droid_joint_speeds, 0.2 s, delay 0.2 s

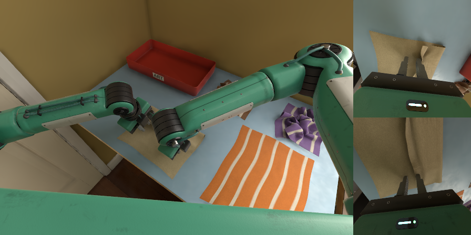R joints 86 9 -108 120 -112 89 -125, 397 15 23, 23 -13 -96, 82 -50 26, 22. L joints 55 47 -71 127 56 -86 -48, 476 154 25, 22 -13 -97, 82 -50 26, 22. Torso joints 551. Base. Head 4 54. Camera 128 7 572, 58 4 -81, 7 -100 0

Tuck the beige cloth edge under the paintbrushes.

[0.02, 0.00, 0.02, 0.02, 0.03, 0.02, 0.01, 0.80, 0.02, 0.01, 0.02, 0.02, 0.03, -0.02, 0.01, 0.80, 0.001, 0.000, 0.000, 0.00, 0.00, 0.00]
